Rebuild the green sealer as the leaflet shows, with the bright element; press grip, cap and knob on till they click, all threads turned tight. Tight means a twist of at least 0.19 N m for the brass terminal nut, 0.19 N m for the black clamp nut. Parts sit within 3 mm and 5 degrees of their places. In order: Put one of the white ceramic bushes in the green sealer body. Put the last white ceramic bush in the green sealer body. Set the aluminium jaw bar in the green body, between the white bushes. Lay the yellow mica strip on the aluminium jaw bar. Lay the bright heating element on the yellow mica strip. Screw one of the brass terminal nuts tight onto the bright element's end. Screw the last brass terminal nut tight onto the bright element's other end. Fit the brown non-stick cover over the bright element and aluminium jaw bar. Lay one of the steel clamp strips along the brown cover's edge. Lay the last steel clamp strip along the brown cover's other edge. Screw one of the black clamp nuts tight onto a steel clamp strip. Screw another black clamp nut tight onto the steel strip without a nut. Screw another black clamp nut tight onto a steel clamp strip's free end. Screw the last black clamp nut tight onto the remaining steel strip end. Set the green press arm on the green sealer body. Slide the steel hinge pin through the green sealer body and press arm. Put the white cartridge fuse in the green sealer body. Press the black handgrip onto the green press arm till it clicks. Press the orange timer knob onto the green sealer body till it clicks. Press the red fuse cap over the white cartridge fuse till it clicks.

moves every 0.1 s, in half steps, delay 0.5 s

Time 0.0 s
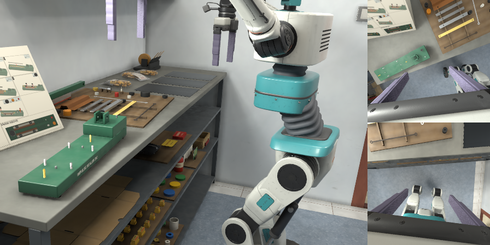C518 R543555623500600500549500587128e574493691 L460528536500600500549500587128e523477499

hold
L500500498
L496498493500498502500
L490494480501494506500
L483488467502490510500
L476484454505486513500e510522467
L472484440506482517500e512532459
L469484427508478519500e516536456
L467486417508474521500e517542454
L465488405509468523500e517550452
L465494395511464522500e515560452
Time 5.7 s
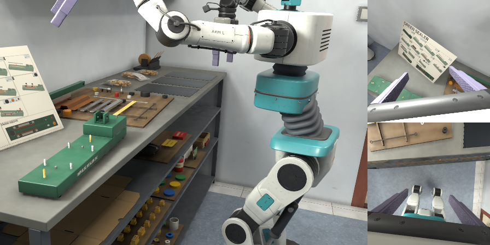C518 R543555623500600500549500587128e574493691 L409514534441581499473482594128e494518522

L602578581483540475500e510486480
L608590562483536469500e511488475
L615596542483532467500e510492478
L615598524485526464500e510496478
L612590508484522462500e510494480
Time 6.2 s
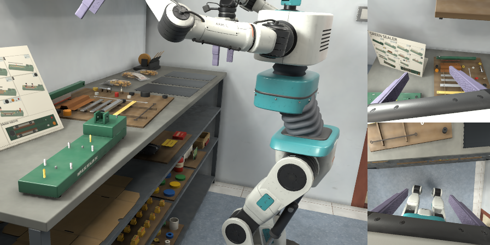C518 R543555623500600500549500587128e574492691 L426514564443581512511493599128e496513516

L606578497485518464500e507494486
L594566491487514466500e507496486
L579552488488510472500e506498489
L563538487491508477500e504500491
L543524489494506483500e503498495
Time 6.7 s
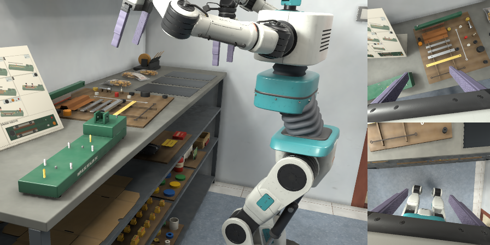C518 R543555623500600500549500587128e574492691 L456539577472595510538502592128e499510510

L522512496496502491500
L508504498
hold
hold
hold
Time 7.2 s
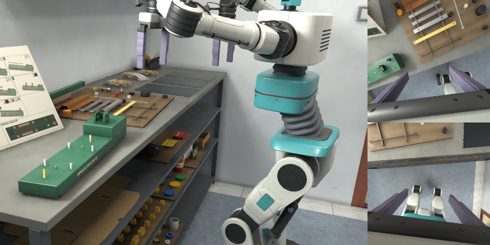C518 R543555623500600500549500587128e574493691 L478554575497600501549500587128e501510506

B502500504
B506500513
B511500526
B516501538
L500500498 B521501548
R498500498 B525501557
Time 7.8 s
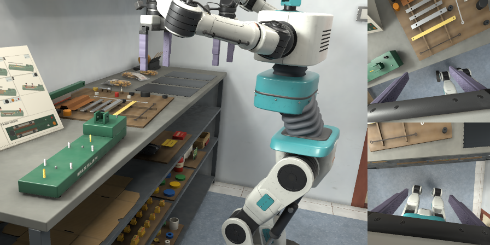C518 R543555623500600500549500587128e574493691 L479555574500600500549500587128e501509506

L500500498 B528501565
B531502570
B533502574
R500500498 B533503576
B533503576
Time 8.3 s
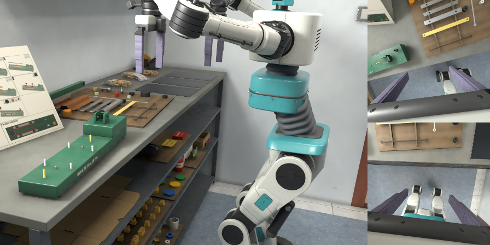C518 R531555617500600500537500593128e556493689 L475555560500600500537500593128e505509497

B532502574
B530502570
B527502564
B524501556
B520501546
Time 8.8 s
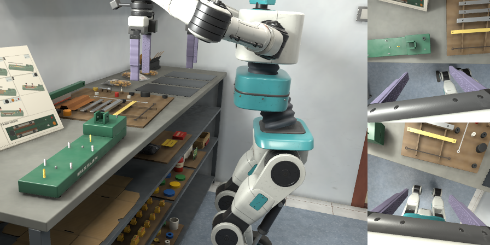C518 R509555600500600500510500599128e515493677 L471555531500600500510500599128e517509478

R500500502 L500500502 B516501536
R500500502 B511500525
L500500500 B505500513
R501500504 L498498502 B501500500
B500500489
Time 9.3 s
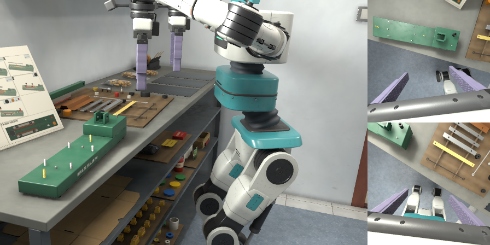C518 R495555581500600500486500599128e480493656 L475555504500600500486500599128e533509464

B500500479
L498502502 B500500469
L498500502 B500500459
B500500450
B500500443
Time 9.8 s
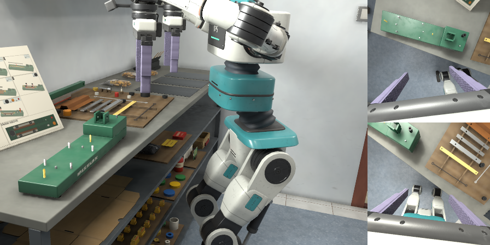C518 R492555577500600500480500598128e471493648 L476555499500600500480500598128e538509461

B500500436
R500500502 L500500502 B500500430
B500500426
L500500502500502500500 B500500423
B500500421
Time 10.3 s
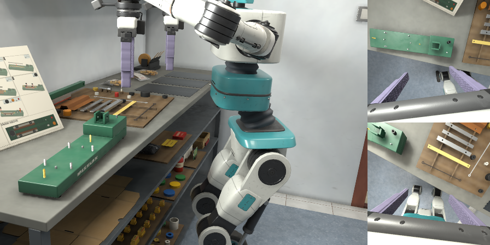C518 R490555588500600500495500600128e479493660 L463555513500600500495500600128e520509466

B500500421
B500500422
B500500425
B500500429
B500500434
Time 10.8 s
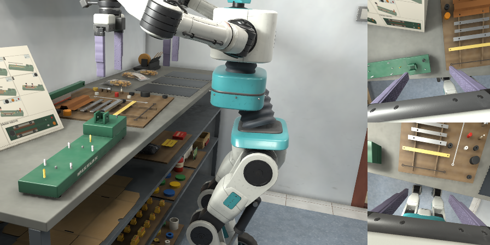C518 R492555609500600500523500597128e500493682 L445555545500600500523500597128e488509483

B500500440
B500500447
L500500498 B500500456
B500500465
B500500475
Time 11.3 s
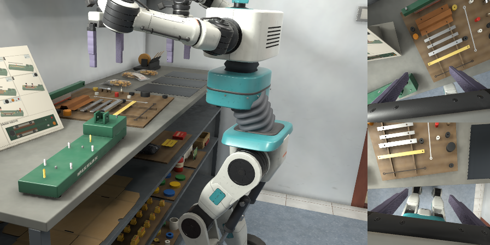C518 R500555630500600500549500587128e528493697 L436555582500600500550500587128e459509511

R500500498 B500500485
R498500498 L500500498502498500500
hold
L500500498500500500500
hold
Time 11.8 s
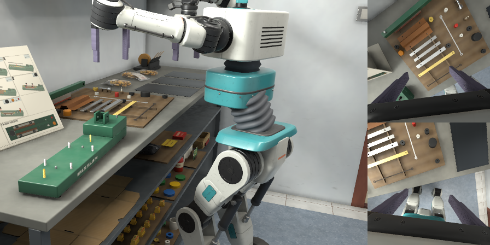C518 R507555641500600500564500577128e549493702 L436555604500600499564500577128e446509532

hold
R509500513 L503490516
R520502531 L509482537
R535504554500502500500 L516480560
R545504572500504500500 L519482576
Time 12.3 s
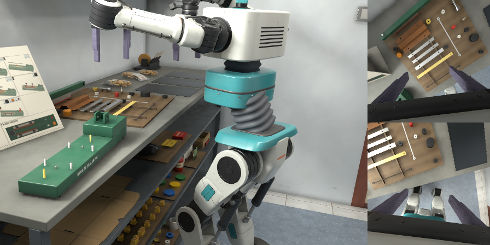C518 R507555642500600500565500576128e551493703 L436555606500600500565500576128e444509535

R551504580500504500500 L521486592
R553504581500504500500e586518544 L522488600
R553506581e589518537 L523490595
R553504579502504498500e590522533 L521490584
R553504579e589526525 L515494566
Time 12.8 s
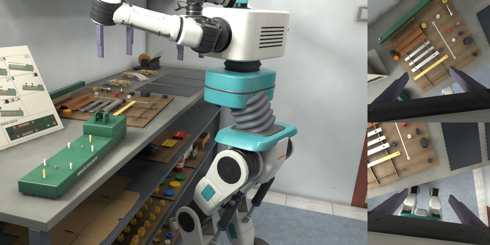C518 R513556650500600500566500575128e557494708 L438551616500600500565500576128e443507542

R551504580502504498500e592526520 L510496551
R551504580 L507498533
R553506579502504500500 L506498517
R553506579500504500500 L501500506
R553504579
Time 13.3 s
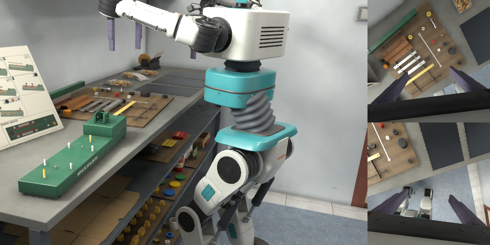C518 R527557672500600500568501573128e581500720 L444548640500600499565500576128e444502567

R551504580502504498500
R551504580
R553504579502504500500
R553504581502504500500
R551506580502504500500
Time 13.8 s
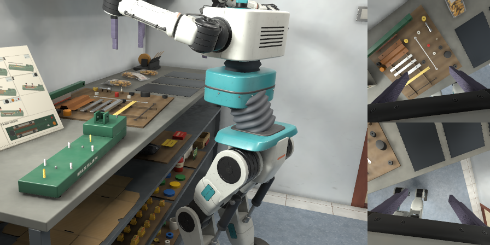C518 R541558694499600499571501571128e607509723 L446548647500600500565500576128e446501575

R548504576
R539502560502502498500
R524502540
R512502518502502500500
L500500500
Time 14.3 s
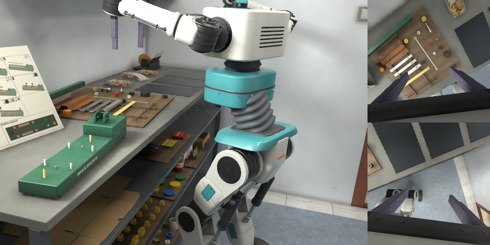C518 R556560716500600499573501569128e626516719 L446548646500600500565500576128e446501574

R500500500
hold
hold
hold
L499510506500506500500
